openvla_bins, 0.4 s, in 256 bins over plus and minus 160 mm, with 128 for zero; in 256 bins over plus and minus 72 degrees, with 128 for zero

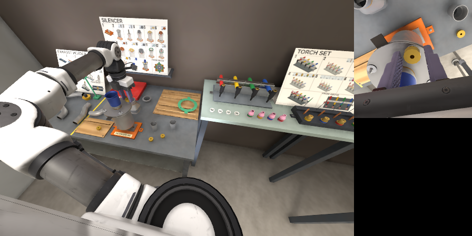R -254 -101 620, 0 67 75, 91 32 -28, 35. Base. Head 11 49. Camera 609, 0 -66 -75

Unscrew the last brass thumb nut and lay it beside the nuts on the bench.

130 121 123 128 150 153 82 128 128 128 128 128
